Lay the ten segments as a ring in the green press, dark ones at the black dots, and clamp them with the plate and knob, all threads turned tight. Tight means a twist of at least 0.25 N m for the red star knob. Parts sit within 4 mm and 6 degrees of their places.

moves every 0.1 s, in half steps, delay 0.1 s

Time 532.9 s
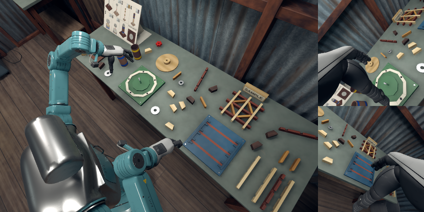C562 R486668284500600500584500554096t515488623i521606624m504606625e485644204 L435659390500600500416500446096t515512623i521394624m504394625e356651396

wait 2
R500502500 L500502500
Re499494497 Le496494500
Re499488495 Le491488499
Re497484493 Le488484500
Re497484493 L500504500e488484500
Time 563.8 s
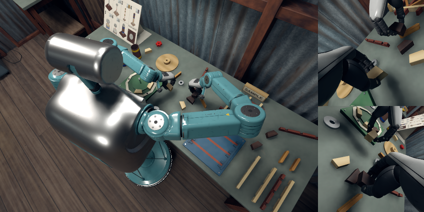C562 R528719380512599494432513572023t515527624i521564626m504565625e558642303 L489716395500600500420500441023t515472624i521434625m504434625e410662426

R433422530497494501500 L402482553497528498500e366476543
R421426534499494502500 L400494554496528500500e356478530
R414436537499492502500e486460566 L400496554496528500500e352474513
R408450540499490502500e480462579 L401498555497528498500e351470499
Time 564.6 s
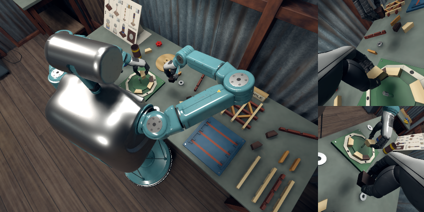C562 R494696395512599493424514564023t515527624i521564626m504565625e551628330 L447711417503600495403502478023t515472624i521434625m505434625e352650432

R396498545501490503500 L400498557498528496500
R396500545501490503500 L401500555498528496500
R396502545499490502500e430500584 L401502555498528496500
R397502547500490500500e422496579 L401506555498530496500
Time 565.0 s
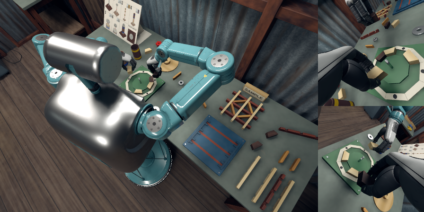C562 R471695404511599493420513558023t515527624i521564626m504565625e539627350 L426710428505600492400504497023t515472624i521434625m505434625e332645421

R397504547502490501500e417504571 L402512553498530496500e477504479
R399514544501490503500e417518564 L407524549498530496500e483504482
R401528543501490503500 L414536546499526495500e492512490
R408546540502492501500e421554550 L428544538499522497500
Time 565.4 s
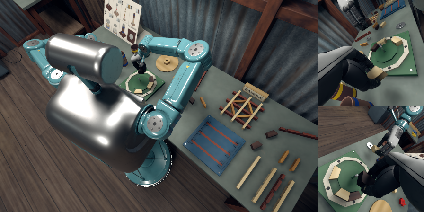C562 R446698415511599493415513551023t515527624i521564626m504565625e516630368 L403714441506599489402509520023t515472624i521434625m505434625e323647414

R418566535500492500500e430584539 L445540530501516498500
R436584529500494500500e440610527 L472524516500510500500
R448592524502496501500t503519495m500494498e446618512
R461584518502496501500e452604502
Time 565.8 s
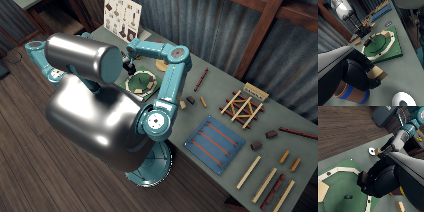C562 R431710422512599493413513547023t515527624i521564626m504565625e505645374 L393721446507599488405510529023t515472624i521434625m505434625e324648414

R471568513e461582495
R486540508e478548494
R496514502e495516497
hold
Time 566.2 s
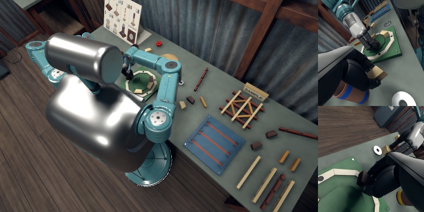C562 R424724425511599494412513545023t516527625i521564626m504565625e496662374 L393721446506599488405510530023t515472624i521434625m505434625e324648415

hold
R502518501500498500500e496520495
R502534501e490538489
R501536498e490538489
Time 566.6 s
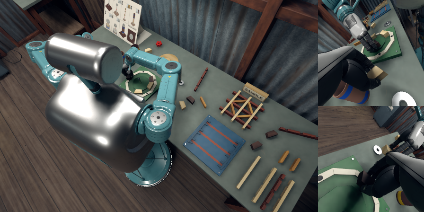C562 R425725425511599494412513545023t516527625i521564626m504565625e496663374 L393721446506599488405510530023t515472624i521434625m505434625e324648415

R500526500e494528491
R497518501502500504500e498524492
R497510501504500509500e506524490
R503508499507500516500e524528484
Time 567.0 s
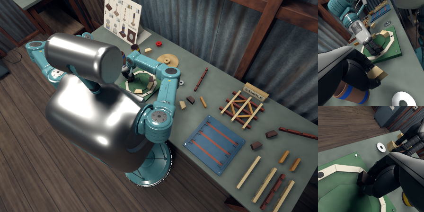C562 R424731425510599494411512545023t516527625i521564626m504565625e495670371 L393721446506599488405510530023t515472624i521434625m505434625e324648415

R508510495509500520500
R505506496508500514500t501520494i500487496 Lt502481494m500507498
hold
hold
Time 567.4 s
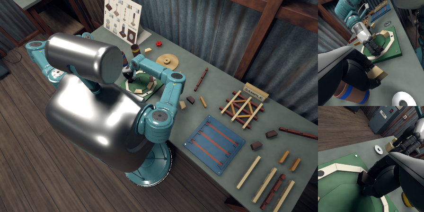C562 R425733424499600500411499545023t516526625i521564626m504565625e500676368 L393721446506599488405510530023t515472624i521434625m504434625e324648415

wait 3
R500502500
hold
hold
Rt501510498i500493498m500497499
Rt500499500i500499500m500499500
Ri500501500m500501500
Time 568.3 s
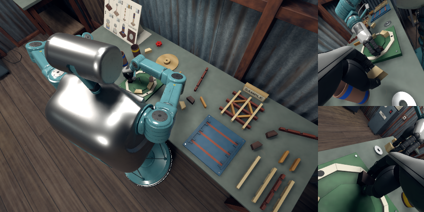C562 R425733424499600500411499545024t515526625i522564626m504565626e500676368 L393721446506599488405510530023t515472624i521434625m504434626e324648415

R500504500t500499500i500502500m500502500
Rt500498500i500502500m500502500
Rt500497500i500503500m500503500
Rt500492500i500511500m500507500
Rt500491500i499512499
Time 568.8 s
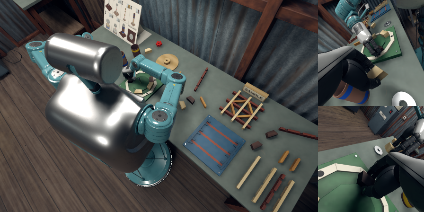C562 R425733424499600500411499545028t515524624i522566626m504568626e500676368 L393721446506599488405510530023t515472624i521434625m504434626e324648415

Rt500491500i499511499
Ri500504499
R500486500t500495500i500498500m500501500
R500456500
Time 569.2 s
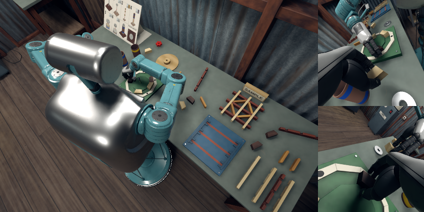C562 R425733424499600500411499545044t515517624i521578625m504573626e500676368 L393721446506599488405510530023t515472624i521434625m504434626e324648415

R509426496498498499500t500503500i500497501
R523410486497494498500t501508499i500499500m500499499
R545422471494488499500t500503500i500499500m501500500 L508496498501504498500
R571452456491482499500t500503500i500497500m500499500e569474483 L524490491501514498500
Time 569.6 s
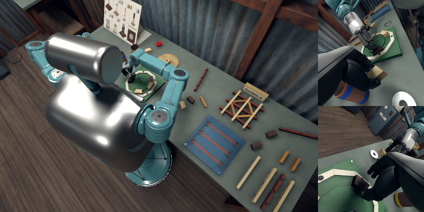C562 R427720423500600499410500543042t515517624i521575626m504574625e504670369 L393721446506599488405510530023t515472624i521434625m504434626e324648415

R589480446489478498500t500500501i500499500m500501500e577486469 L542488485501524498500
R595496440488474497500 L554488484502530497500
R596500439488474497500i500501500 L559490484503532495500
R596502439487474499500 L558494481502534497500
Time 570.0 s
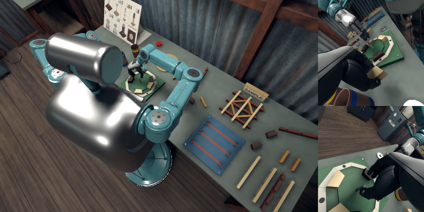C562 R444713412502600493404504529039t515519625i521573625m504574625e520666364 L401719444507599488411511544023t515472624i521434625m504434626e329649419

R596502439487474499500 L561498481502534497500
R597504440487474499500 L561502481503534495500
R597504440486474501500e550494453 L561504481503534495500
R595502440486474501500e547490454 L559508480502534497500
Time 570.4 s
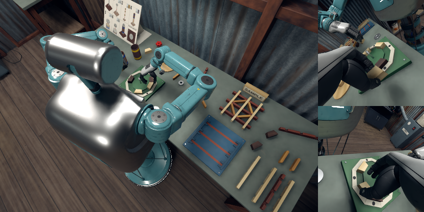C562 R464713399505599485401506510040t515519625i521574625m504574625e533667353 L414718440507599488425513565023t515472624i521434625m504434626e340651426

R595502440486474501500e542490453 L561514481502532497500
R596502439486474501500 L560520482501532494500
R596502439486474501500 L554522484501530494500
R596502439485476502500 L544522485502526497500
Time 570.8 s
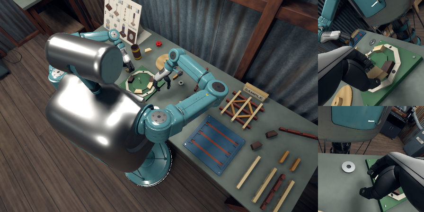C562 R485713386507597477401505491040t515519625i521574625m504574625e542665343 L427721436507599488444514581023t516472624i521434625m504434626e354654432

R594510442486476503500 L530516490503518499500
R590526444486476503500 L514508497t502482495i500512497m500507498
R568544457489482503500
R533558476493492500500e500514488
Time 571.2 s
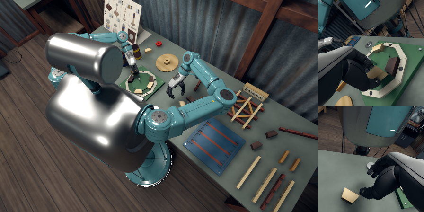C562 R504715373510595470404501473040t515519625i521574625m504574625e548665333 L434724433507599488456514589023t516472624i521434625m504434626e363657434

R510552492
R500528500
hold
R500500500
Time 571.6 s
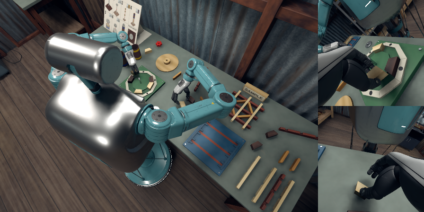C562 R509724370510594467405500470040t515519625i521574625m504574625e547668332 L433724434507599488455514588023t516472624i522434626m504434626e363657434

hold
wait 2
R500498500
hold
hold
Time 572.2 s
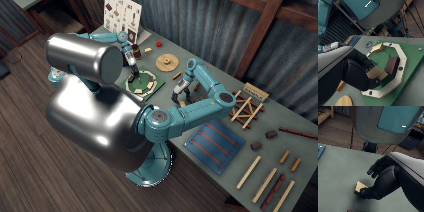C562 R509724370511594467405500470040t515519625i521574625m504574625e547668332 L433724433507599488455514588023t516472624i522434626m504434626e363657434

hold
R502530501 L500514500498502499500
R504560500500502500500 L500528500496504500500e516510500
R503564499 L498534499
R500548500 L498528499
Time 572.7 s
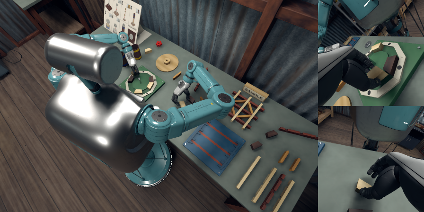C562 R509730370510594467405500470040t515519625i521574625m504574625e546670332 L433727433507599486456515589023t516472624i522434626m504434626e365658434

R498526499 L498520499504500500500
L499512502510500503500
L501510498516500508500
L503508495520500510500
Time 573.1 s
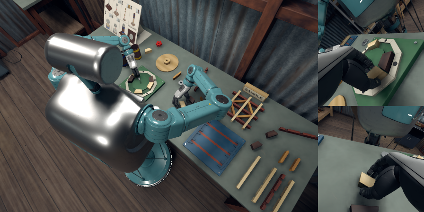C562 R509737370510594467404500470040t515519625i521574625m504574625e545673332 L433732433506599489457512589023t516472624i522434626m504434626e365660434

L502506497514500508500
L501502498505500503500
L500502500
hold
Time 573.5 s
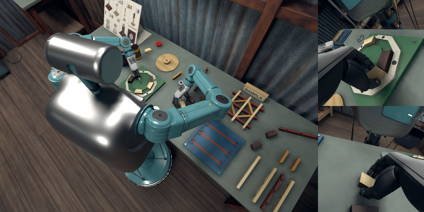C562 R509737370510594467404500470040t515519625i521574625m504574625e545673332 L433733433500600499456501590023t516472624i522434626m504434626e366658434

Rt500504500i500497500m500498500 Lt501487496i499509497m500505498
Rt500506500i500495500m500495500 Lt500495499i500503499m500502499
Rt500506500i500495500 Lt500501500i500499500m500499500
Rt500506500i500495500m500495500 Lt500501500i500499500m500499500
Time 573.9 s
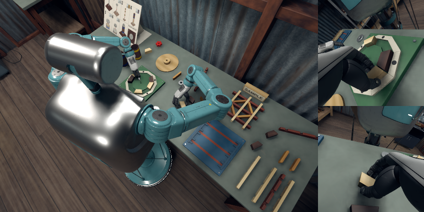C562 R509737370510594467404500470032t515523625i521570625m504571625e545673332 L433733433500600499456501590024t516472624i521433625m504434626e366658434

Rt500505500i500495500m500495500 Lt500502500i500499500m500498500
Rt500505500i500495500m500495500 Lt500503500i500498500m500498500
Rt500500499i500500499m500495500 Lt500506500i500495500m500494500
Rt500506498i500497499m500499499 Lt500509500i500493500m500491499
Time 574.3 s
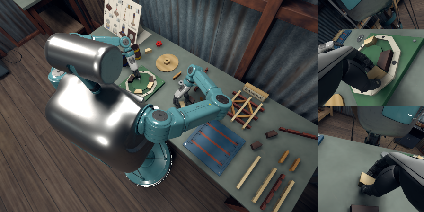C562 R509737370510594467404500470025t515527625i521567626m504566625e545673332 L433733433501600499456501590028t516474624i522431626m504431626e366658434

Rt501514496i500492498m500498499 Lt499510500i500496500m500492499
Rt501520494i500488497m500496498 Lt499508500m500497500
R500496500 L500496500t499506500m500501500
R500470500i499488497m500494498 L500470500t500501500
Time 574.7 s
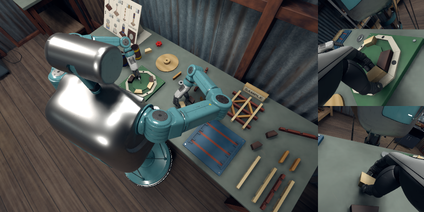C562 R509737370510594467404500470023t515529624i521566625m504567625e545673332 L433733433500600499456501590044t515484624i522426626m504423625e365658434

R499440502500502500500t502518495 L501442503500496500500t500497500
R493422508503510499500 L503438511500482500500t500496500m500501500e480464502
R486420515505518496500 L508454521500470500500
R481442524508526495500 L510474527500462500500
